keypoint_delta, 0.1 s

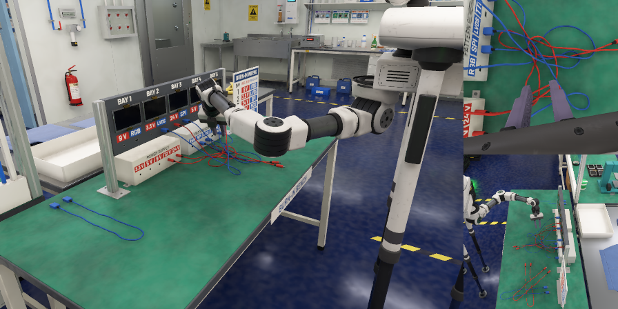R -53 437 1238, 14 86 49, 95 1 -30, 26. Base. Camera 587, 0 39 92, 100 1 0

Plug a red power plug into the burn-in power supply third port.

R515508506524500499517500484 B500500500
